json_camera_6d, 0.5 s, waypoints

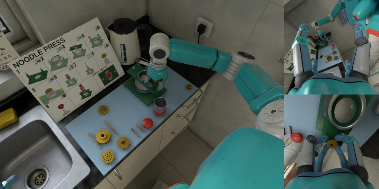R 62 -44 820, 2 55 84, 95 -27 16, 25, tips 0 -20 122, 20 0 123, 0 18 123, -18 0 123. L -246 221 373, 80 -42 43, 59 41 -69, 126, tips 0 73 123, 73 0 123, 0 -73 123, -73 0 123. Base. Camera 771, -1 -55 -83
{"right": {"position": [0.062, -0.044, 0.820], "rotation": [-0.317, -0.790, 0.525, 0.948, -0.272, 0.162], "gripper": 0.025, "thumb": [0.000, -0.020, 0.122], "index": [0.020, 0.000, 0.123], "middle": [0.000, 0.018, 0.123], "ring": [-0.018, 0.000, 0.123]}, "left": {"position": [-0.246, 0.221, 0.373], "rotation": [-0.112, -0.805, -0.582, 0.594, 0.415, -0.689], "gripper": 0.126, "thumb": [0.000, 0.073, 0.123], "index": [0.073, 0.000, 0.123], "middle": [0.000, -0.073, 0.123], "ring": [-0.073, 0.000, 0.123]}, "base": [0.000, 0.000, 0.000]}

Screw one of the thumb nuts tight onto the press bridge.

{"right": {"position": [0.062, -0.043, 0.820], "rotation": [-0.980, -0.160, 0.121, 0.200, -0.820, 0.536], "gripper": 0.027, "thumb": [0.000, -0.020, 0.122], "index": [0.022, 0.000, 0.123], "middle": [0.000, 0.019, 0.123], "ring": [-0.018, 0.000, 0.123]}, "left": {"position": [-0.247, 0.221, 0.373], "rotation": [-0.113, -0.805, -0.582, 0.594, 0.415, -0.689], "gripper": 0.126, "thumb": [0.000, 0.073, 0.123], "index": [0.073, 0.000, 0.123], "middle": [0.000, -0.073, 0.123], "ring": [-0.073, 0.000, 0.123]}, "base": [0.000, 0.000, 0.000]}
